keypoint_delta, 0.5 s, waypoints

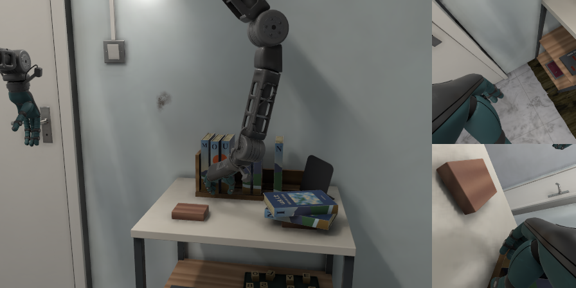R 17 467 1315, 12 83 55, -98 1 19, 41, tips 15 19 124, 21 75 125, 4 74 126, -13 75 122. L -583 261 1242, -1 83 -56, -9 -56 -83, 96, tips 15 12 123, 21 -106 124, 4 -106 125, -13 -107 122. Base. Camera 507, 0 23 97, 100 0 0

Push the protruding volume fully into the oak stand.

R504500520505501498496501500t500500500r501500500 L500500500t500500500r500500500 B500500500
